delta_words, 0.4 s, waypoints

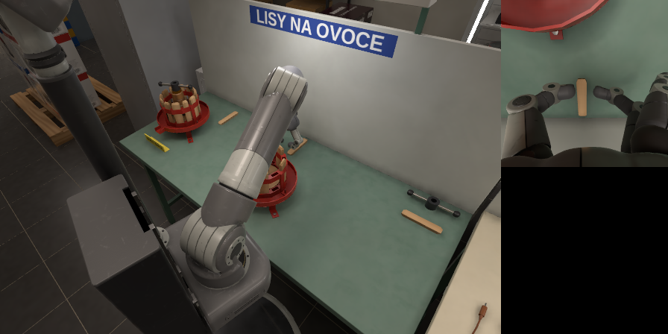R 92 853 999, 0 100 -1, -69 1 72, 29, tips 0 -27 158, 30 123 159, 0 25 160, -30 125 157. Base. Camera 926, -5 70 71, 100 7 0

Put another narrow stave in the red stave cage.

R right 17 down 23 away 9 ccw 3 open 1t500500499i500502498m500501500r500500500 B499500500
